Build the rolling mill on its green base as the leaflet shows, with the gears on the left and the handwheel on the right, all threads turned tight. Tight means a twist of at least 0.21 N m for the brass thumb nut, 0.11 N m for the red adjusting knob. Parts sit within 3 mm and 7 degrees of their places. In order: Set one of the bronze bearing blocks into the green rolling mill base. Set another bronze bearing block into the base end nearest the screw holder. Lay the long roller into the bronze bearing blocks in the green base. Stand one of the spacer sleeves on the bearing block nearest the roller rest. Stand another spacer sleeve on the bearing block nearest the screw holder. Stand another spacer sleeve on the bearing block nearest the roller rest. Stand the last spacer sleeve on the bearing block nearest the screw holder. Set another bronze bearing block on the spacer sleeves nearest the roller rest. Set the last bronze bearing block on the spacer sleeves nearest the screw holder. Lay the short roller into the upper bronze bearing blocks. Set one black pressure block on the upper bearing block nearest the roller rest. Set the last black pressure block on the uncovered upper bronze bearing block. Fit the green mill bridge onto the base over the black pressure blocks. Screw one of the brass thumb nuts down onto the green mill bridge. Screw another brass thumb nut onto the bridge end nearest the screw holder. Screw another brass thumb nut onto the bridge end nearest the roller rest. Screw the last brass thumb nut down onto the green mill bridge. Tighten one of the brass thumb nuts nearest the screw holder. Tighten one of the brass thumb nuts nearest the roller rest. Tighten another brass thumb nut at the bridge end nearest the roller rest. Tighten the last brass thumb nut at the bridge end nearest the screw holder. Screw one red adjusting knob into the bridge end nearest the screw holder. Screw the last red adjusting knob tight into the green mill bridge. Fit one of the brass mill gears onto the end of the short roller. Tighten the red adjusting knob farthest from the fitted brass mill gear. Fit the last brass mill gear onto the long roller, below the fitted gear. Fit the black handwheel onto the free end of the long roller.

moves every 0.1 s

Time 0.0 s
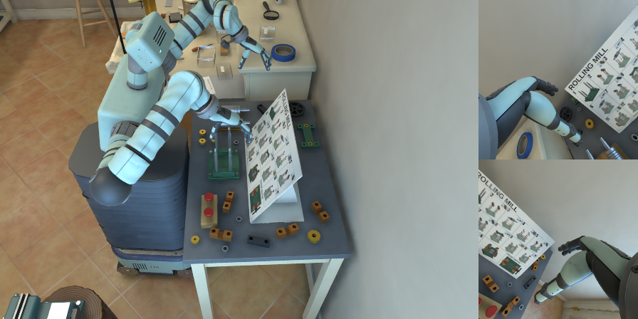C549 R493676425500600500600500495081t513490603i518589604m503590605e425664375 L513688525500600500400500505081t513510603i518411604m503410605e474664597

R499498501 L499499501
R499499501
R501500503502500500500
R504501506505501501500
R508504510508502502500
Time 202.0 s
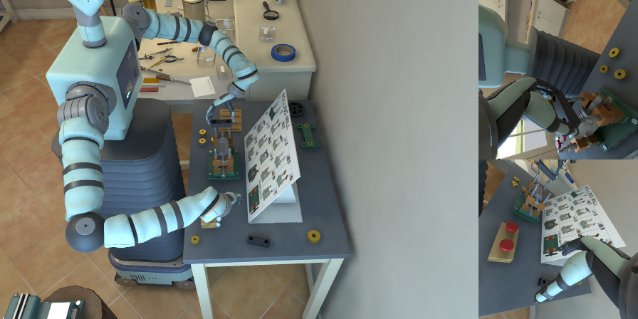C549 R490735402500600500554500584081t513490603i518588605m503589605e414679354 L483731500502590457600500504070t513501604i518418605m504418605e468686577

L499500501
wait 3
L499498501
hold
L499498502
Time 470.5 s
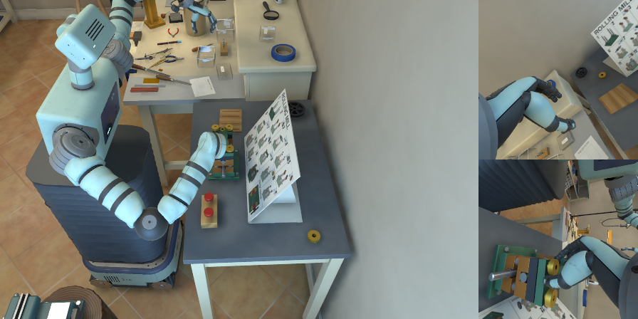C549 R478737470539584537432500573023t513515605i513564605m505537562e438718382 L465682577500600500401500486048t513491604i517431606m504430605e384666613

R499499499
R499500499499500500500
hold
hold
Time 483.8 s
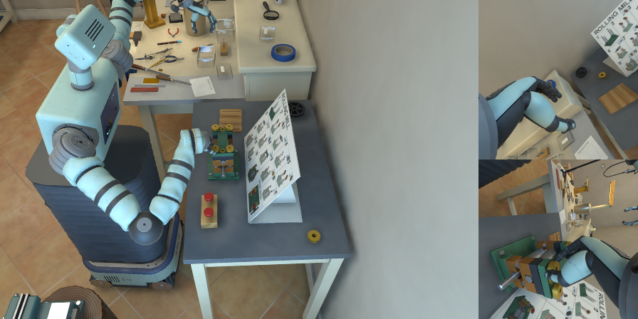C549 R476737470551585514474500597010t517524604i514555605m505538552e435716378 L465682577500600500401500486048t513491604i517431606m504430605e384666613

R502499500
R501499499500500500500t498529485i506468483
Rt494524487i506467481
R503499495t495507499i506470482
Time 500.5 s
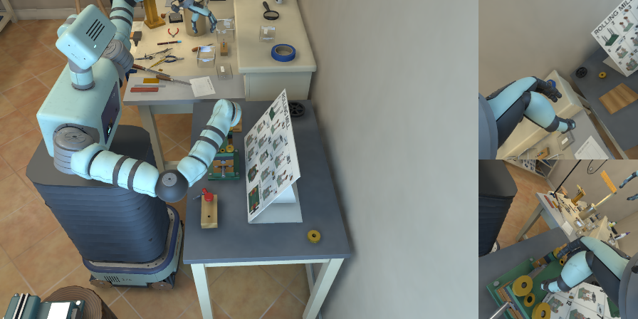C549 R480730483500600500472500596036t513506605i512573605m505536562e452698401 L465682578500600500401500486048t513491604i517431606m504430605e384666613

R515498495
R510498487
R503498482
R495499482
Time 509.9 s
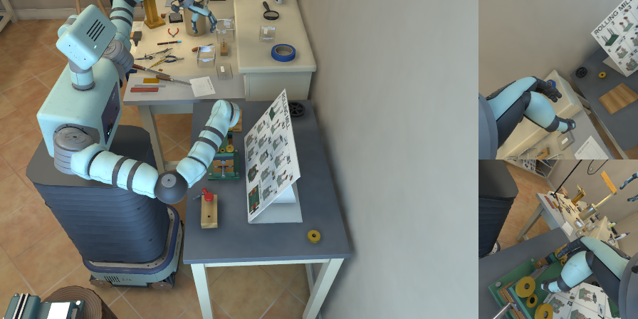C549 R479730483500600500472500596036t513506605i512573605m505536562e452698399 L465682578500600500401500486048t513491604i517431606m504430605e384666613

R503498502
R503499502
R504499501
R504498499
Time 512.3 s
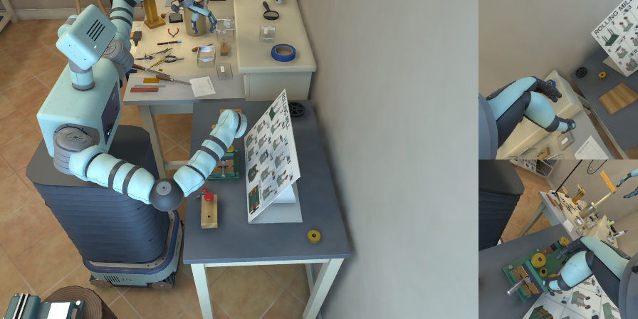C549 R484730471500600500472500596027t513512604i513566605m505536563e449699393 L465682578500600500401500486048t513491604i517431606m504430605e384666613

hold
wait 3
Rt500505500i500495500
hold
Rt500505500
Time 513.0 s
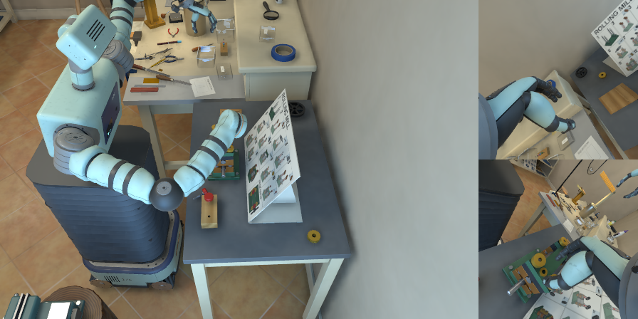C549 R484730471500600500472500596022t513515604i513563605m505536563e449699393 L465682578500600500401500486048t513491604i517431606m504430605e384666613

Rt500504500i500496500
Rt500504500i500496500
Rt500504500i500496500
Rt500504500i500496500
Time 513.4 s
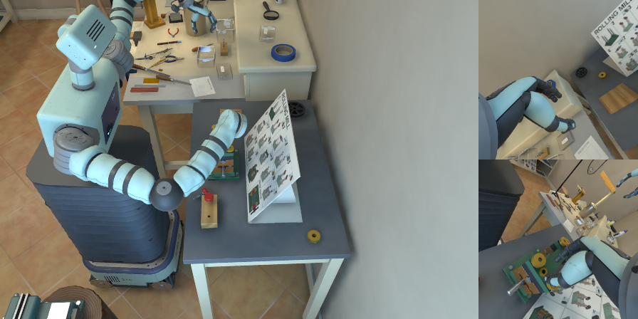C549 R484730471500600500472500596017t513519604i513559605m505536563e449699393 L465682578500600500401500486048t513491604i517431606m504430605e384666613

Rt500504500i500496500
Rt500504500i500496500
Rt500504500i500496500
Rt500504500i500496500
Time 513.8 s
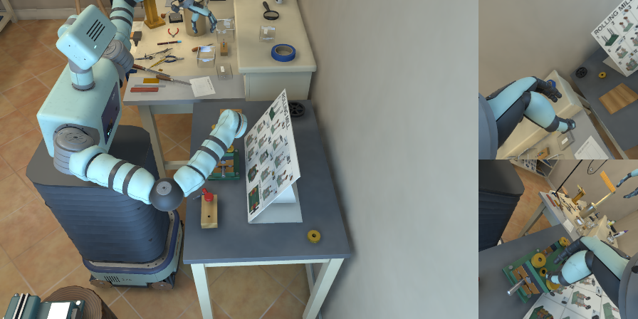C549 R484730471500600500472500596009t513524605i513554605m505536563e449699393 L465682578500600500401500486048t513491604i517431606m504430605e384666613

Rt499504500i500495500
Rt499504500i500495500
Rt500505500i501495500
Rt500505500i500495500
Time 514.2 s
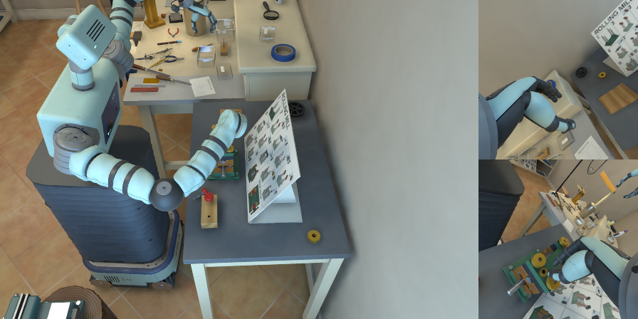C549 R484730471500600500472500596002t512528605i513549605m505536563e449699393 L465682578500600500401500486048t513491604i517431606m504430605e384666613

Rt500505500i500495500
Rt500505500i501495500
Rt500505500
Rt500504499i501495498
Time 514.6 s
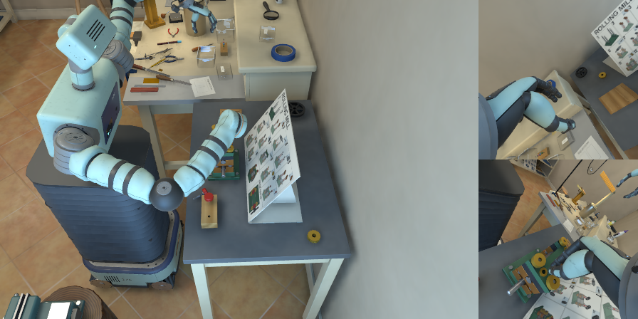C549 R484730471500600500472500596000t513533605i514544606m505536563e449699393 L465682578500600500401500486048t513491604i517431606m504430605e384666613

Rt501505498i501494498m500500498
Ri500496499m500500497
Rt500504499i500499500
Rt500506499i500498499m500500499
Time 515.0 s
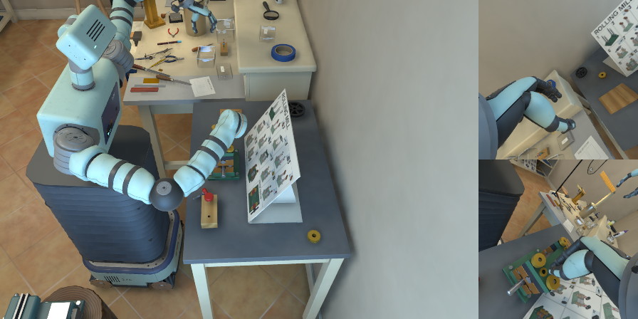C549 R484730471500600500472500596000t513533605i514542605m505537560e449699393 L465682578500600500401500486048t513491604i517431606m504430605e384666613

Rt501507498i501496498m500500499
R499498499500504500500t501506498m500500498
R499498499501512500500t500503499i500501500m500500499
R498499498501517500500t500503499m500500502
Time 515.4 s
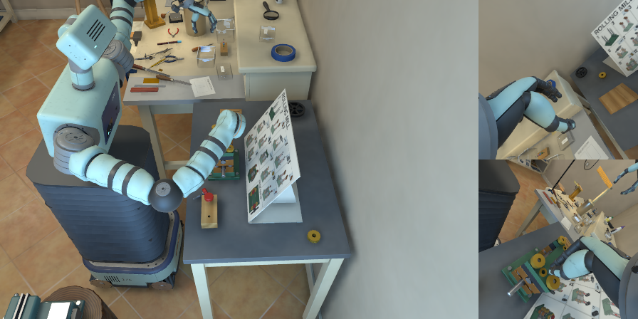C549 R484730471500600500480500598000t512533605i515541605m505537559e449699392 L465682578500600500401500486048t513491604i517431606m504430605e384666613

R498499498500518500500
R499498498500518500500
R499498499500517499500m500500501
R499498499500517499500m500500501
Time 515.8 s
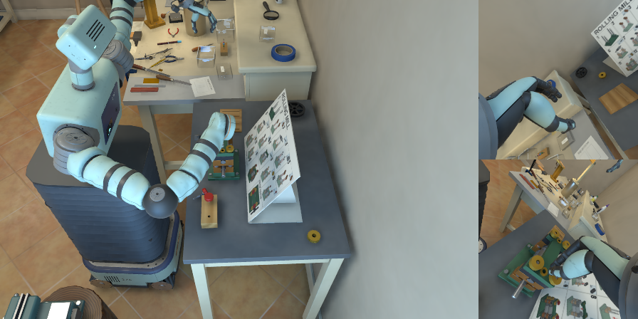C549 R484730471500600500507500600000t512533605i514542605m505536561e446697387 L465682578500600500401500486048t513491604i517431606m504430605e384666613

R499498499500518500500
R499499499500518500500
R499499500501518500500
R499498499501514500500
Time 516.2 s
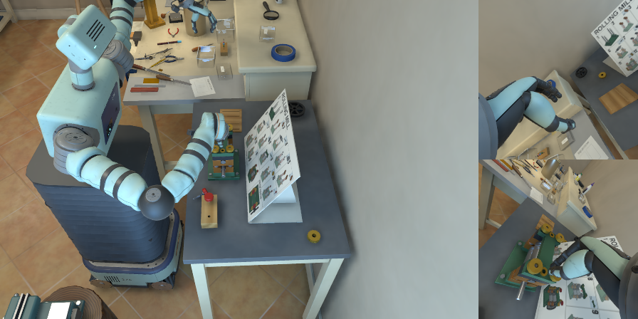C549 R484730471500600500531500595000t512533605i514542605m505536562e445695384 L465682578500600500401500486048t513491604i517431606m504430605e384666613

R499498499
hold
R499499499500500500500
hold
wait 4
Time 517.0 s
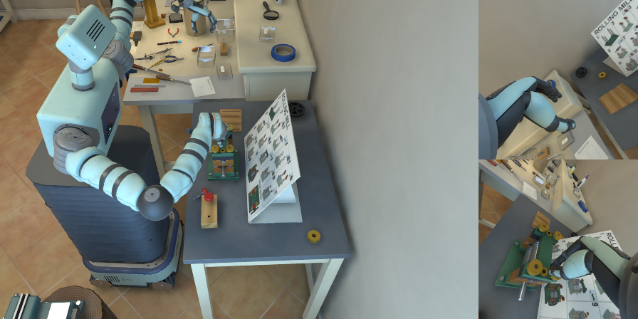C549 R484730471500600500540500592000t512533605i514542605m505536562e444694383 L465682578500600500401500486048t513491604i517431606m504430605e384666613

hold
Rt500496500i499508502
Rt500485500i498521502
Rt501479499i499525500m500500501
Rt500482499i499522499
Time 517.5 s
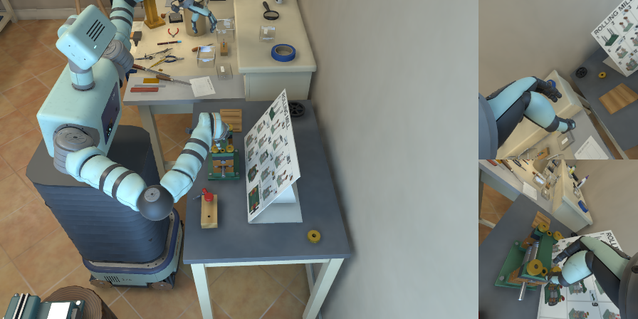C549 R484730471500600500540500592019t512518605i513561608m505536562e445694383 L465682578500600500401500486048t513491604i517431606m504430605e384666613

Rt500490499i500510497
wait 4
Rt501501500i500499500
hold
hold
Rt500503500i500497500
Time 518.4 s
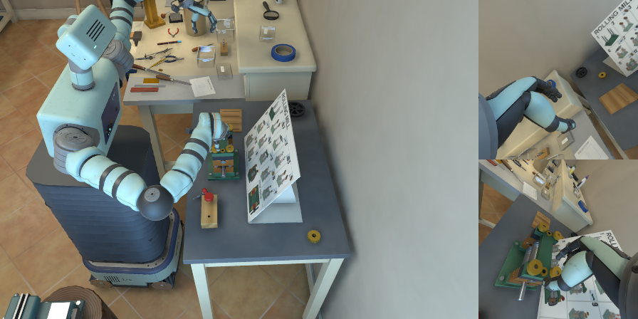C549 R484730471500600500540500592027t513512604i513567605m505536563e445694383 L465682578500600500401500486048t513491604i517431606m504430605e384666613

Rt500505500i500495500
hold
Rt500504500i500496500
Rt500503500i500496500
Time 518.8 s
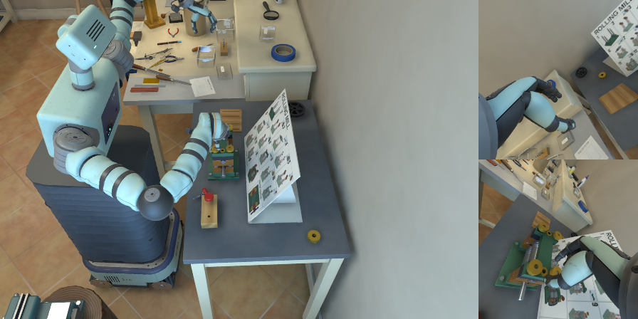C549 R484730471500600500540500592020t513517604i513561605m505536563e445694383 L465682578500600500401500486048t513491604i517431606m504430605e384666613

Rt500503500i500496500
Rt500503500i500496500
Rt500503500i500496500
Rt500503500i500496500
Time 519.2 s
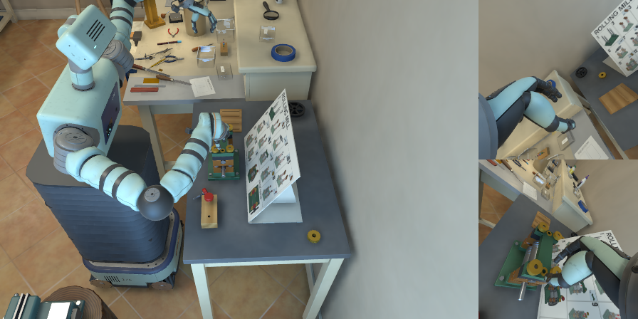C549 R484730471500600500540500592015t513520604i513557605m505536563e445694383 L465682578500600500401500486048t513491604i517431606m504430605e384666613

Rt500503500i500496500
Rt500504500i500496500
Ri500496500
Rt499504500i500495500
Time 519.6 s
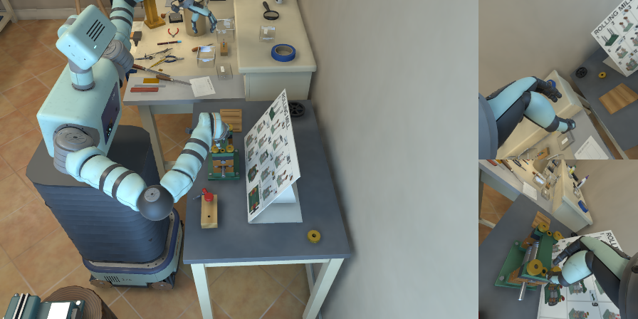C549 R484730471500600500540500592008t513524604i513552605m505536563e445694383 L465682578500600500401500486048t513491604i517431606m504430605e384666613

Ri500495500
Rt500504500i501495500
Rt500504500i501495500
Rt500504500i500495500
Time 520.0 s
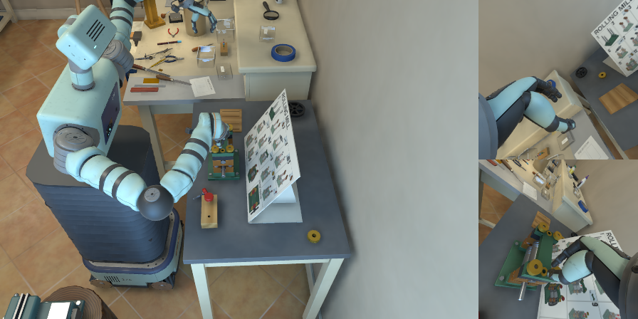C549 R484730471500600500540500592002t513527604i514547606m505536563e445694383 L465682578500600500401500486048t513491604i517431606m504430605e384666613

Rt500504500i500495499
Rt500504500i500496499
Rt500504500
Rt500504500
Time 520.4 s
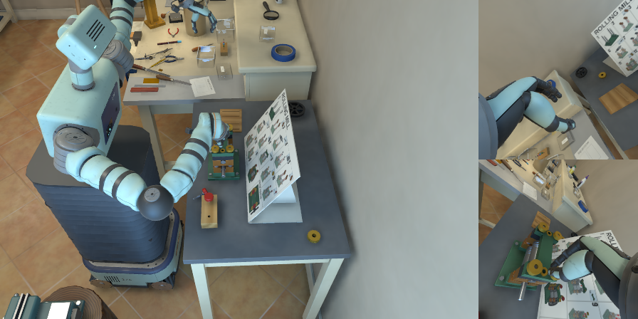C549 R484730471500600500540500592000t513532604i514543605m505536563e445694383 L465682578500600500401500486048t513491604i517431606m504430605e384666613

Rt500505500i500499500
Rt500502500i500499500
Rt501508497i502492497m500500499
Rt500505498i501494498m500500497
R499498499500502500500
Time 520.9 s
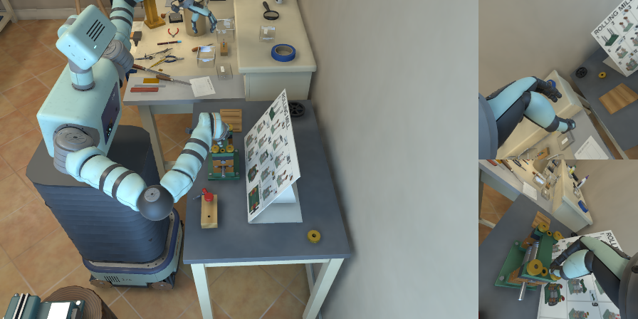C549 R484730471500600500540500592000t513534604i515542605m505537561e445694383 L465682578500600500401500486048t513491604i517431606m504430605e384666613

R499498499500509500500m500500497
R499499499500515500500m500500498
R499499499500517500500m500500498
R499498499500518500500
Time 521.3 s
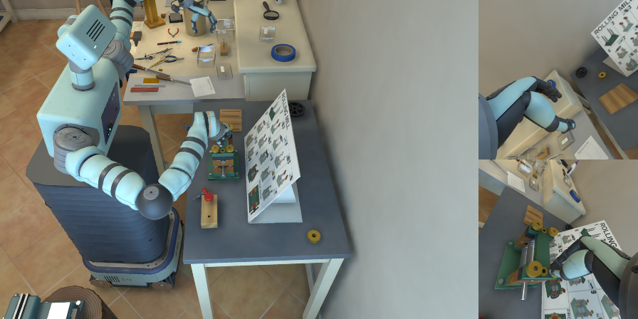C549 R484730471500600500554500584000t512534604i514543605m505537559e444692383 L465682578500600500401500486048t513491604i517431606m504430605e384666613

R499498499500518499500t501504499
R499498500500518500500
R499499500500518500500i501496499
R499499500500518500500
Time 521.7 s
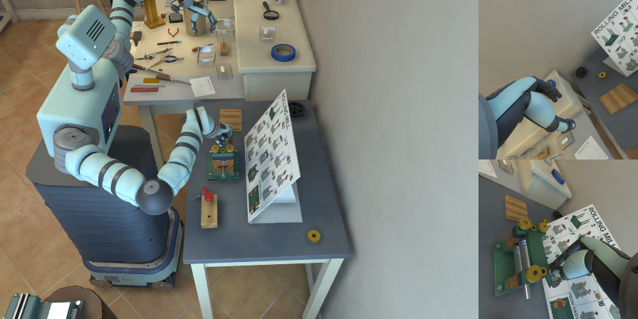C549 R484730471500600500577500563000t512534605i514543605m505537558e445688384 L465682578500600500401500486048t513491604i517431606m504430605e384666613

R499498499500518500500
R499498499500516500500
R499498499500510500500t500504498
hold
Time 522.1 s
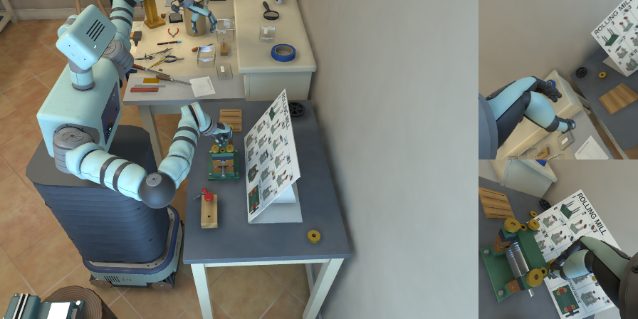C549 R484730471500600500590500544000t512534605i515542605m505537558e447685387 L465682578500600500401500486048t513491604i517431606m504430605e384666613

Rt500503498
hold
Ri500498499
Rt500496500i499505501m500500501
Rt500485501i498519502m500500503
Rt501479500i499522501m500500504
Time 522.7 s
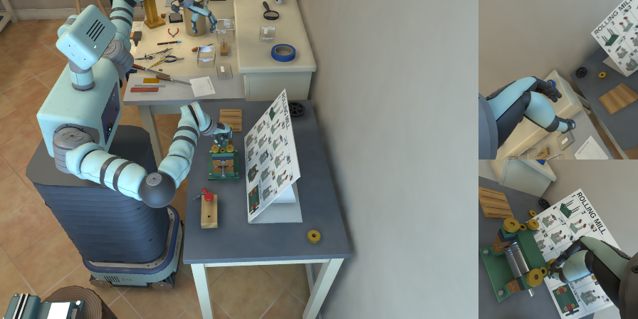C549 R484730471500600500590500544000t512528604i514545606m505536559e447685387 L465682578500600500401500486048t513491604i517431606m504430605e384666613

Ri499523500m500500504
Ri500513498m500500502
hold
Rt500499500
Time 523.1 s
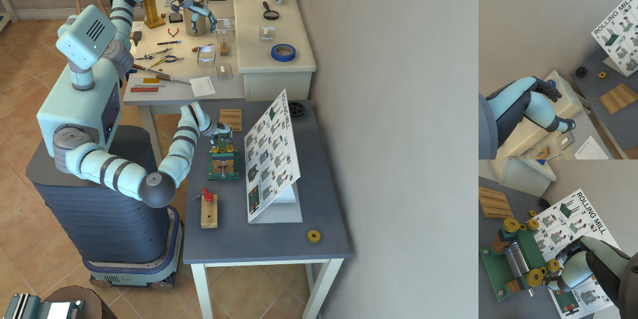C549 R484730471500600500590500544028t513511604i513567606m505536562e447685387 L465682578500600500401500486048t513491604i517431606m504430605e384666613

hold
Rt500501501i500499500
hold
Rt500501500
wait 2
R504499512t500497500i500503499
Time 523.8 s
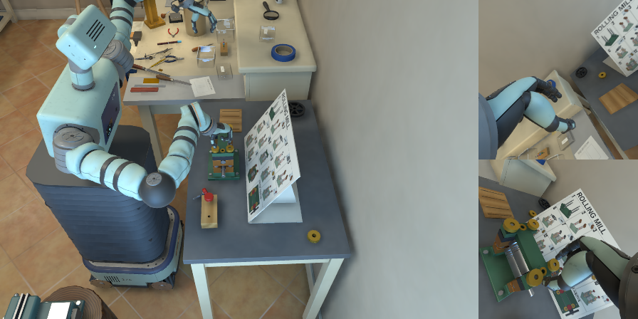C549 R485730472500600500590500544027t513512604i513566606m505536562e447685387 L465682578500600500401500486048t513491604i517431606m504430605e384666613

R510499523t500494500i500506499
R516498520
R518498512
R511498504
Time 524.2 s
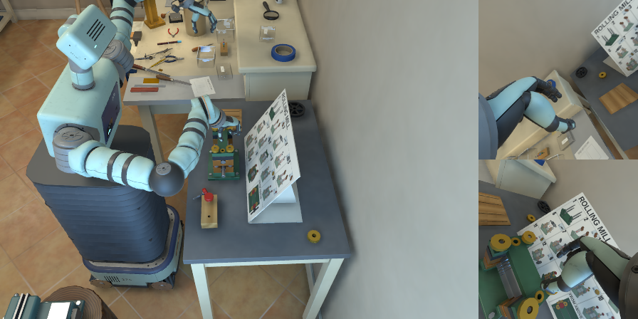C549 R492730480499600500590501544035t513507604i513572605m505536562e451686396 L465682578500600500401500486048t513491604i517431606m504430605e384666613

hold
R499498498
hold
hold
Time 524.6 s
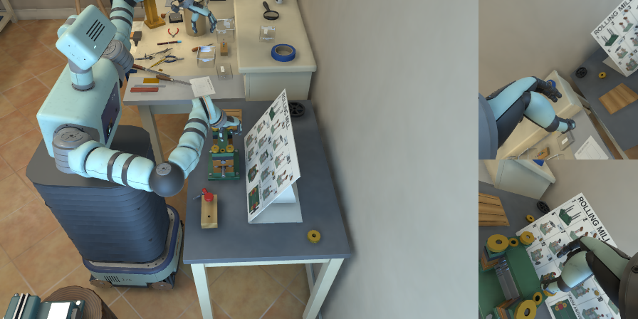C549 R492730479500600500590500544035t513507604i513572605m505536562e451686397 L465682577500600500401500486048t513491604i517431606m504430605e384666613

hold
R499499500
hold
hold
R500498499
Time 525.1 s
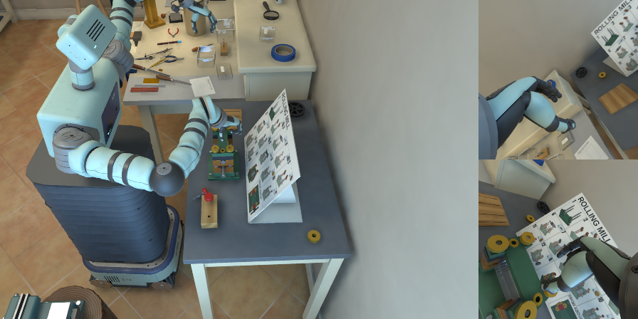C549 R492730480500600500590500544035t513507604i513572605m505536562e451687397 L465682578500600500401500486048t513491604i517431606m504430605e384666613

R502498498
R503499497
R504499497
R504498496
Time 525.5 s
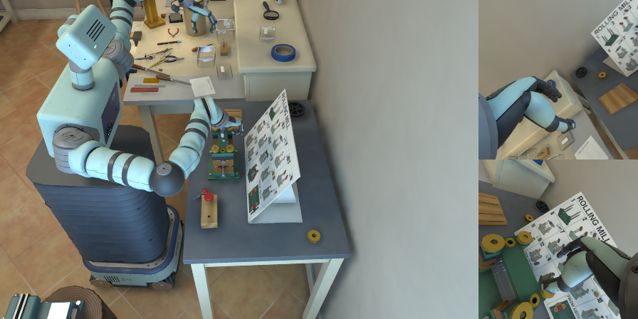C549 R494730479500600500590500544035t513507604i513572605m505536562e451687397 L465682578500600500401500486048t513491604i517431606m504430605e384666613

R502498496
R502499495
R502499495
R502499494
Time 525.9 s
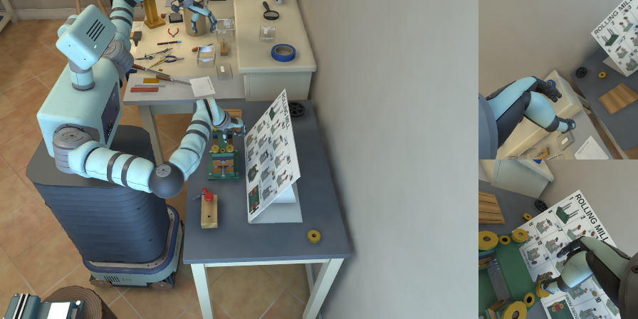C549 R496730477500600500590500544035t513507604i513572605m505536562e451687396 L465682578500600500401500486048t513491604i517431606m504430605e384666613

R501499494
R500498494
R499498494
R498498493
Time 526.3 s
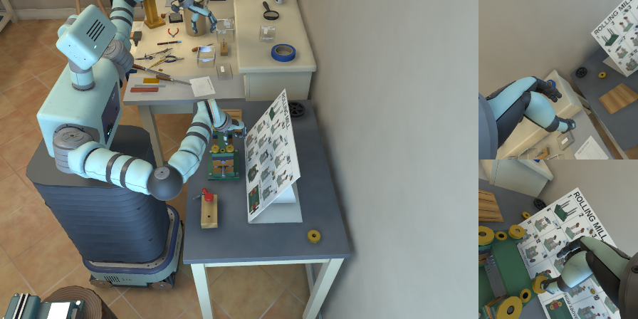C549 R496730475500600500590500544035t513507604i513572605m505536562e450687394 L465682578500600500401500486048t513491604i517431606m504430605e384666613

R497498493
R497499494
R496499495
R495498496
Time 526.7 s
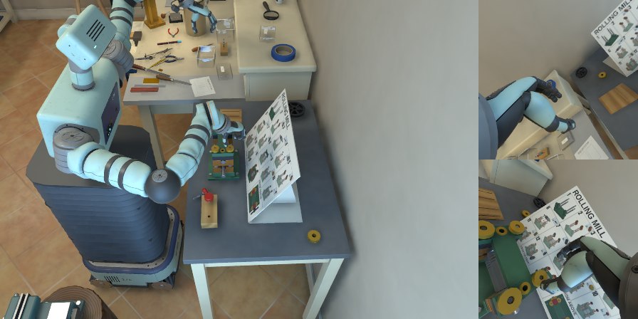C549 R495730473500600500590500544035t513507604i513572605m505536562e449687392 L465682578500600500401500486048t513491604i517431606m504430605e384666613

R495498496
R494498496
R494499497
R494499497
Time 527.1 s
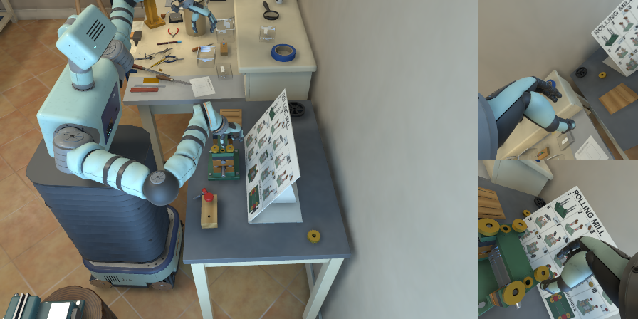C549 R493730472500600500590500544035t513507604i513572605m505536562e448687390 L465682578500600500401500486048t513491604i517431606m504430605e384666613

R493499498
R493498499
R494498501
R494499501
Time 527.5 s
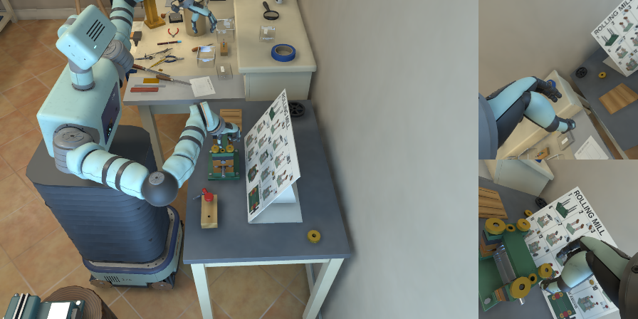C549 R491730471500600500590500544035t513507604i513572605m505536562e448686389 L465682578500600500401500486048t513491604i517431606m504430605e384666613

R494499502
R495498503
R495498503
R495499503
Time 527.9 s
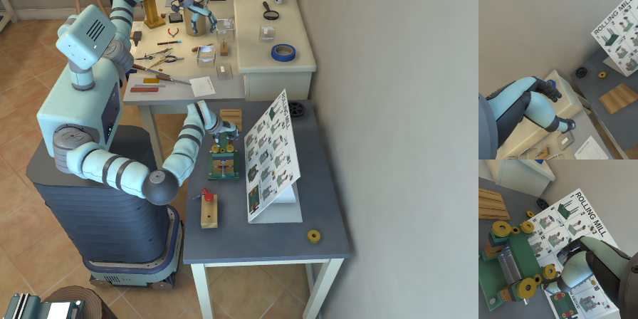C549 R489730473500600500590500544035t513507604i513572605m505536562e448686390 L465682578500600500401500486048t513491604i517431606m504430605e384666613

R496499504
R498498504
R498498504
R498499505
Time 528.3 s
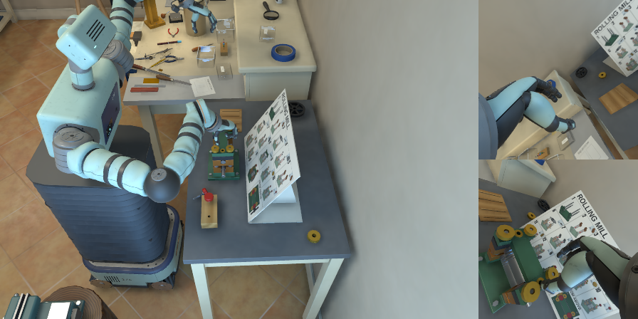C549 R488730475500600500590500544035t513507604i513572605m505536562e449686392 L465682578500600500401500486048t513491604i517431606m504430605e384666613

R500499505
R501498504
R501498504
R501499503
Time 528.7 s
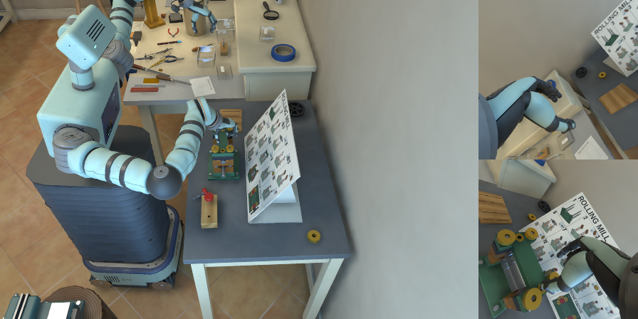C549 R489730477500600500590500544035t513507604i513572605m505536562e450686394 L465682578500600500401500486048t513491604i517431606m504430605e384666613

R502499503
R503498503
R504498502
R504498501
